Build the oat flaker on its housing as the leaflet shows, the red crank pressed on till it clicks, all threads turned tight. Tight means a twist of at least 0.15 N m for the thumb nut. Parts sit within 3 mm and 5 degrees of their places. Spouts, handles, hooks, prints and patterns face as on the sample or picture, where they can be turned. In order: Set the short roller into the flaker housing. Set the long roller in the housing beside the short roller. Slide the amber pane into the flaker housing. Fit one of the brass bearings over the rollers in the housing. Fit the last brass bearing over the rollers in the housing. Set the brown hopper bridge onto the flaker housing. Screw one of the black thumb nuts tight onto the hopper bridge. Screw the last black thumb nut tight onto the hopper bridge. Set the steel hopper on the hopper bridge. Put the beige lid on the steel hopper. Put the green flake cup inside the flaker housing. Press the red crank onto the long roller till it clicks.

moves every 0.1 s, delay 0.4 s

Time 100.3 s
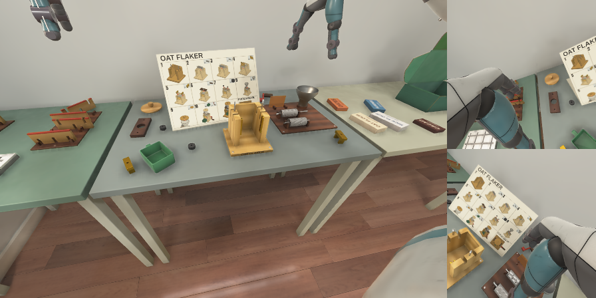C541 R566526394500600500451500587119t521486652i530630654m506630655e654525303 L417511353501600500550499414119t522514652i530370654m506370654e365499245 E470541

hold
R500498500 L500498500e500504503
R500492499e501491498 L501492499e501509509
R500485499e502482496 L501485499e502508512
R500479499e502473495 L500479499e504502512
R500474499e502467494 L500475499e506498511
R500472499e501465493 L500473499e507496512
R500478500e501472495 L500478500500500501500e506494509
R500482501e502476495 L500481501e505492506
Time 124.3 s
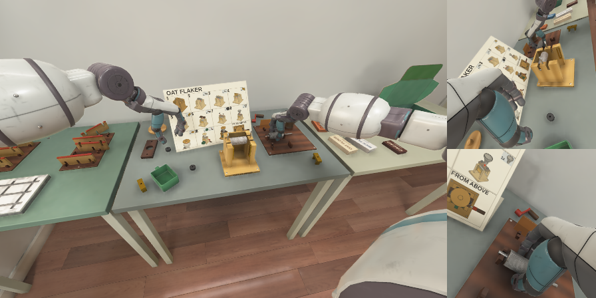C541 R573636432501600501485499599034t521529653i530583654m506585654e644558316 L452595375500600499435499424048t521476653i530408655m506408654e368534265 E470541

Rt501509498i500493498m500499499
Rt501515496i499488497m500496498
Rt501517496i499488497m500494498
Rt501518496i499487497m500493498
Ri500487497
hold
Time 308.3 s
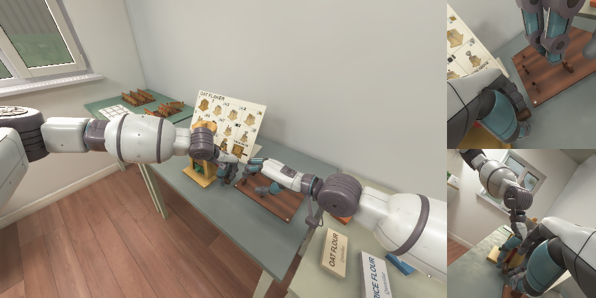C537 R527613350455579542442439554045t521526653i530591655m506591654e647578235 L503636372495600494433492427034t521469653i530414654m506415655e377552333 E522537

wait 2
L500496500
L500491499
L501481497e499489500
L502472493
L501466484
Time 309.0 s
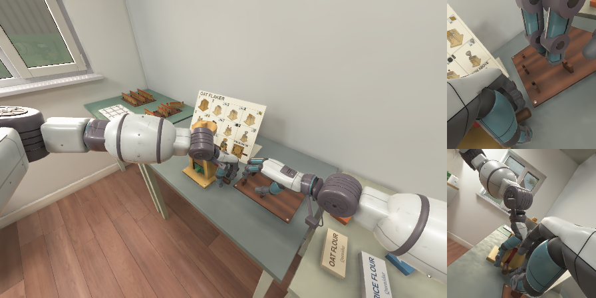C537 R527613350455579542442439554045t521526653i530591655m506591654e648578235 L503635372495600494433492427045t521475653i530410654m506410655e377552333 E522537

L498465475
L494467469
L493471468e487488491
L494480474e490490493
L496487483e496493496
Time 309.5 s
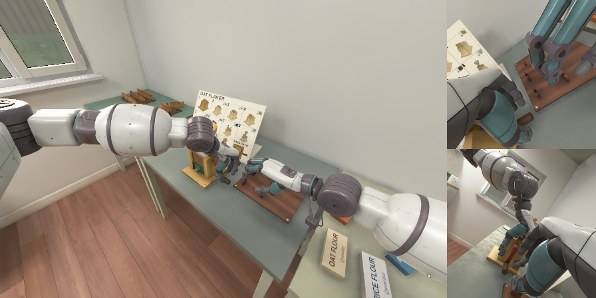C537 R527613350455579541442439554045t521526653i530591655m506591654e647578235 L503621366495600494433493427045t521475653i530410654m506410655e374547331 E522537

L498495492
L500498498
hold
hold
hold
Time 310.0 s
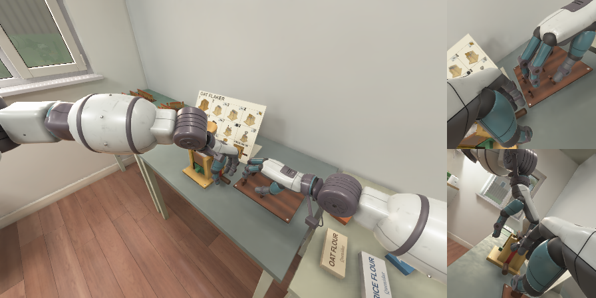C537 R527613350455579542442439554045t521526653i530591655m506591654e647578235 L500611355495600495433493426045t521475653i530410654m506410655e370543328 E522537

hold
hold
hold
hold
hold
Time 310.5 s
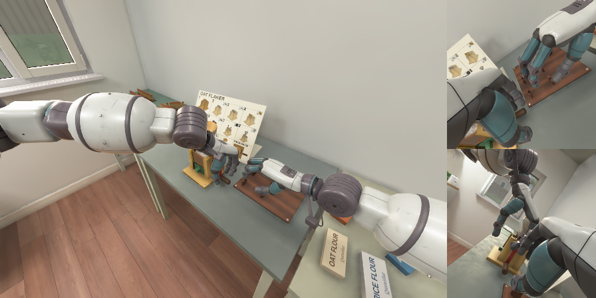C537 R527613350455579542442439554045t521526653i530591655m506591654e648578235 L500611354495600494433492427045t521475653i530410654m506410655e370543328 E522537

hold
hold
hold
hold
hold
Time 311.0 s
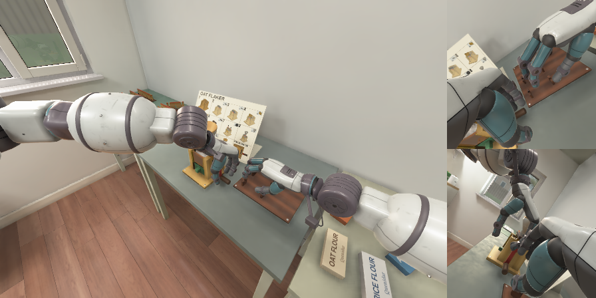C537 R527613350455579542442439554045t521526653i530591655m506591654e648578235 L500611354495600494433492427045t521475653i530410654m506410655e370542328 E522537

done
